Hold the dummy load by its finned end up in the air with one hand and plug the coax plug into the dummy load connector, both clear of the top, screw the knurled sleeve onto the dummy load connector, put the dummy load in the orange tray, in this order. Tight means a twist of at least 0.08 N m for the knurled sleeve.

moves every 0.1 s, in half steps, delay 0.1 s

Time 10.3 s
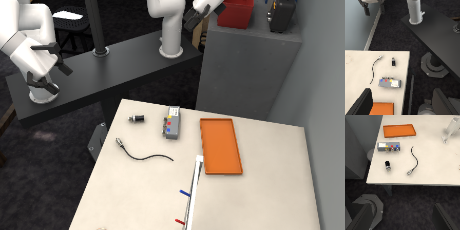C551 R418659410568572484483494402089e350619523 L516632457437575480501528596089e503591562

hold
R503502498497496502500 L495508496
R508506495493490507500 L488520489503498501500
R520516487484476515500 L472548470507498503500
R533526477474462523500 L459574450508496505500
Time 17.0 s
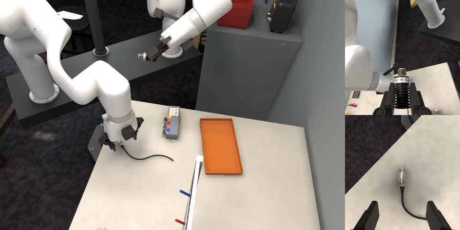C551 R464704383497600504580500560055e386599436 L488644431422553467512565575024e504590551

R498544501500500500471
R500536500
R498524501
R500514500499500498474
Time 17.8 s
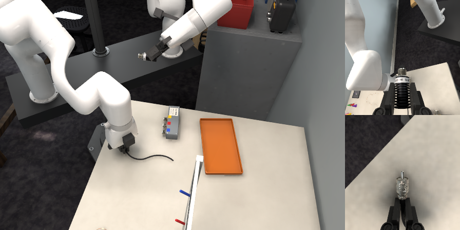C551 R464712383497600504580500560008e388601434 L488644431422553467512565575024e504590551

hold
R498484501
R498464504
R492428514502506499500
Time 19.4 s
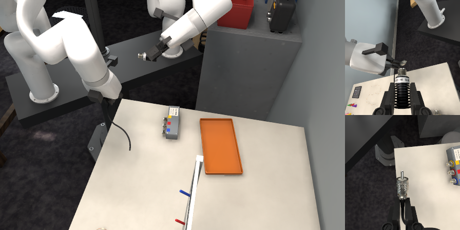C551 R452670408506593535594507465008e373590458 L488644431422553467512565575024e504590551

R482460539526558519500
R483460541527556521500
R482460539528556522500
R485464540528554525500
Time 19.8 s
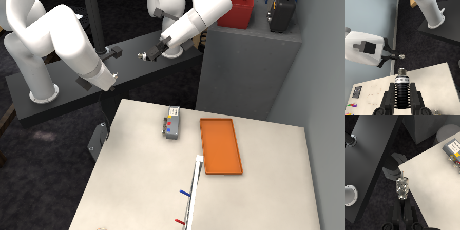C551 R449662416510587548572527436008e371590461 L488645431422553467512565575024e504590551

R485464540527554528500
R488464541528552530500 L496500500
R488464541528550530500 L492500503
R490464540529548531500 L482500505
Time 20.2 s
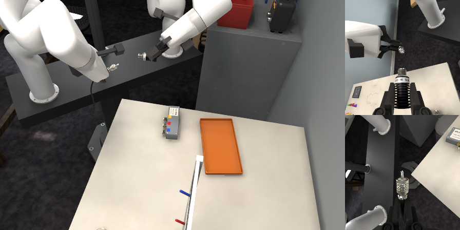C551 R447655424513580559538551423008e369590465 L488645431422553467512565575024e504590551

R492466540529546531500 L474500504
R496468538529544531500 L470500505
R500468533526538531500 L470498505
R509472530523530526500 L473498505
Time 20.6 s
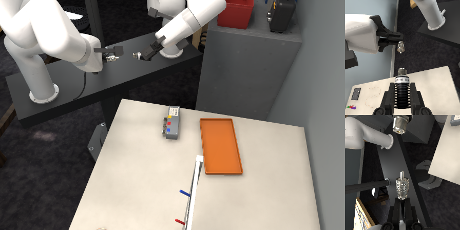C551 R446648432516571569503569428008e368590467 L482644432422553467512565575024e503590553

R516478525517522520500 L476500503
R520486516509512511500 L483500503
R519492507 L489498502
R513498501
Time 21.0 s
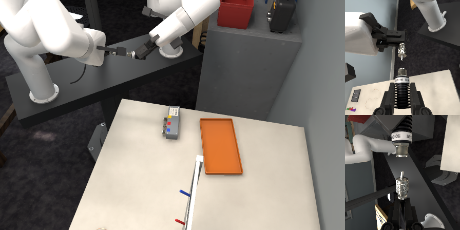C551 R449645435517567572489574434008e368590466 L479644433422553467512565575024e503590554

L497500499
hold
hold
hold
hold
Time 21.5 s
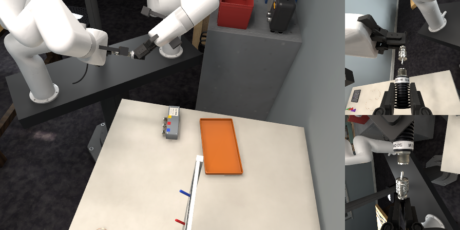C551 R450645435517567572489574434008e368590466 L478644433422553467512565575024e503590555

R507498496500498504500
R512498493503496508500
R512498493
R508500497
R508498497
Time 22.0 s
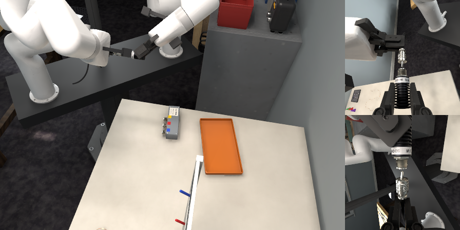C551 R451645434513567573487574434008e370590462 L478644433422553467512565575024e503590555

R511500498
R511500498
R512500497499500498500
R511500498
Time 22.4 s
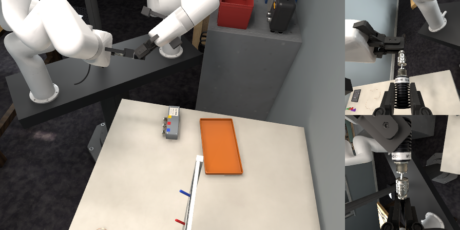C551 R453645434513567573487574434008e371590460 L479644433422553467512565575024e503590555

hold
hold
hold
R511500498
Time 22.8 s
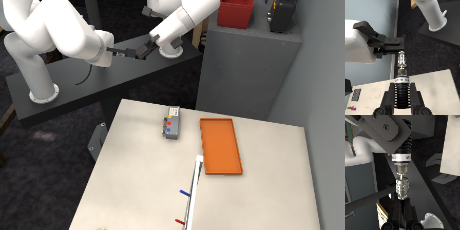C551 R454645433513567573488574434008e371590460 L479644433422553467512565575024e503590555

R520500494499498498500
R529500494500498496500
R531498492
R531498492500500496500
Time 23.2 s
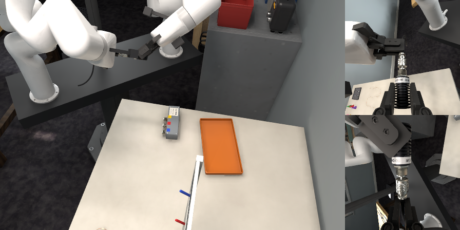C551 R457645433512567573489574434008e373591457 L481644432423553465511565575024e503590555

R531498492
hold
R511496498
R492496505499504498500
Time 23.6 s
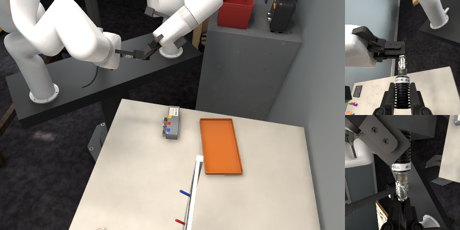C551 R460645432512567574491575434008e374591454 L482644432423554464510565575024e503590555

R476498508498506501500
R470498509499506503500
R475500506
R485500502
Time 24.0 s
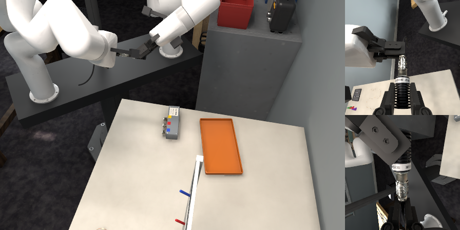C551 R456645433513567573488574434008e372590458 L479644433422553467512565575024e503590555

hold
hold
R496498500501500502524
hold
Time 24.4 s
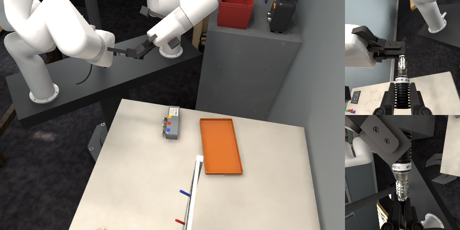C551 R455645434513567573488574434008e371590460 L477644433421553468513565575024e503590555

hold
hold
R500500500497500499500
R502500499489502497500
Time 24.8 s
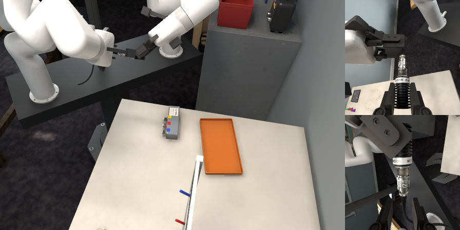C551 R454645434513567573487574434032e371590460 L478644433422553467512565575024e503590555

R506500501478506495500
R509498504456512490500
R514498503437518486500e453508629
R515496505423518480500
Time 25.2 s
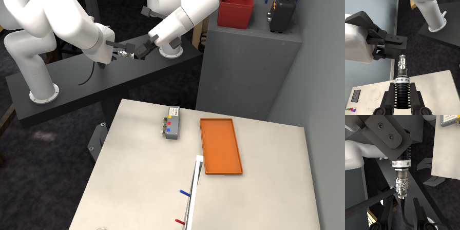C551 R456644434522582552486556418032e365590474 L478644433422553467513565575024e503590555

R517500504421516479500
R514502500419510476500
R517498504417506474500
R515502502419500473500
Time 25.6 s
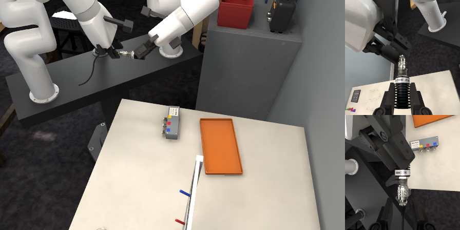C551 R459644434538592503484509402032e355599501 L478644433422553467512565575024e503590555

R517500504421496472500e443592609
R517502504419492473500
R514502503422488474500
R510504501427486478500
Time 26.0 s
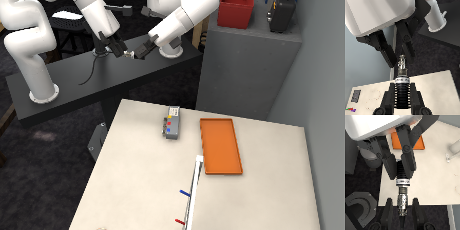C551 R462644435552578465486467407032e347612516 L478644433422553467512565575024e503590555

R510502501436484481500
R508502502455488488500
R506502501471492492468
R503500501485496495500
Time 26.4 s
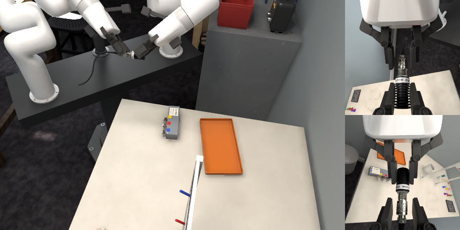C551 R464644435564553445489435425031e339623522 L478644433422553467512565575024e503590555

hold
hold
hold
R506500498
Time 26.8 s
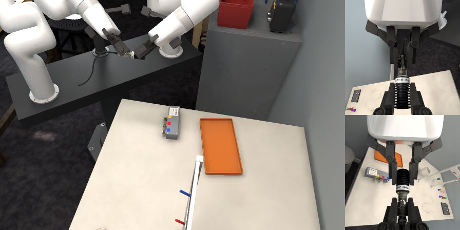C551 R464644435565551444489433427017e338623522 L478644433422553467512565575024e503590555

R512500497502500499500
R511500498511500498500
R504500500524500497500
R501498497550500492500e494458461
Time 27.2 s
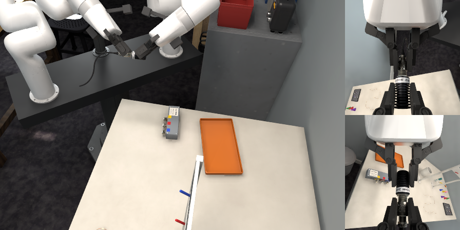C551 R465644435565554447488438422017e339620520 L479644433422553467512565575024e503590555

R501498494571500489500
R500498493581502487500
R501498494584502487500
R501500494584502487500
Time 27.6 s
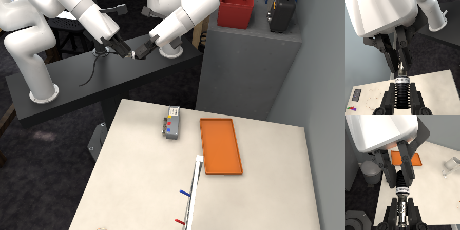C551 R465644434570568479485485402017e338608507 L479644433422553466512565575024e503590555

R501500494586502486500 L497500499501502502500
R501502494586504486500e519456436 L497500502
R501502494584502487500e525460439
R502502496584502487500
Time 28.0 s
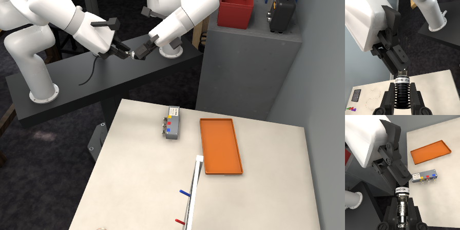C551 R465644433577562517485542411017e341599494 L479645433422553467512565575024e503590555

R500504496584502487500
R501506497586504486500
R501506497586502486500
R502506499587502488500
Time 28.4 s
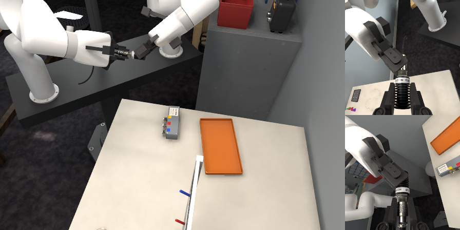C551 R465645432582536545491585448017e347593481 L479645433422553467513565575024e503590555

R502506499587502488500
R502506499586502486500
R502506499586502486500
R501506502586502486500
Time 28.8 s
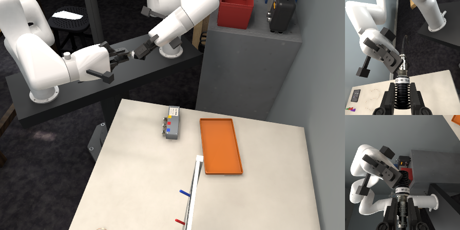C551 R465646432584499554499600503017e357590469 L479644433422553467513565575024e503590555

R501506502586502486500
R501506502584500487500
R501506502582500488500
R501504502565500490500
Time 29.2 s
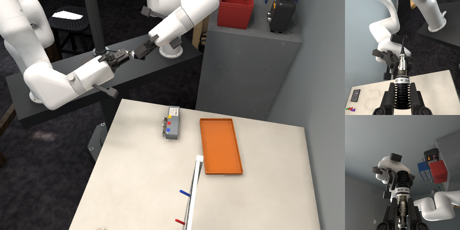C551 R465647432583463543508582556017e368590458 L479644433422553467512564576024e503590555

R501504502543500494500
R500502500521500496500
hold
L500498500
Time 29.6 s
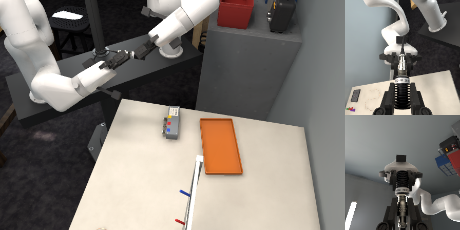C551 R465648432581453534511569571017e372591454 L478645433422553467512565575024e503590555

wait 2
R499498498486500504513
R499498498467500507500
R499494498432498512500
R501494497402496517500
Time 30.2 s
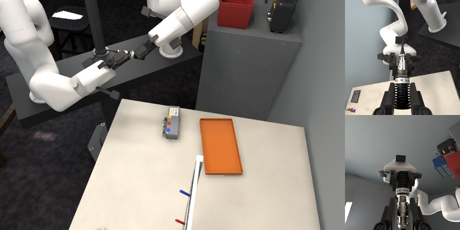C551 R464648432583460540509579561030e368590458 L478644433421553468512565575024e503590555

R498488494384498519500
R499492498381498521500
R501490502381498521500
R500488500381498521500
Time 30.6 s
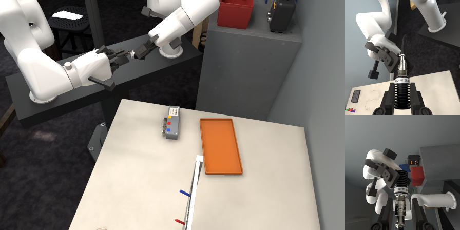C551 R464646432584508554497599489030e352591474 L478644433421553468512565575024e503590554

R500492504382498522500
R502492506381500521500
R504494510381500521500
R502496511382500520500e467554598
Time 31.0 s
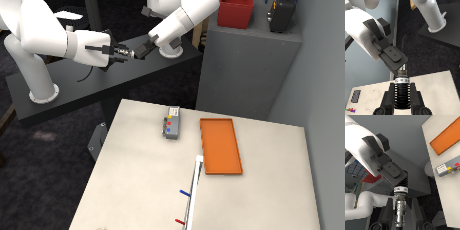C551 R465644432579554528487560421030e341598491 L478644433421553468512565575024e503590554

R502502511382500520500
R501504513381500521500
R500508512381500521500
R502508511387500519500
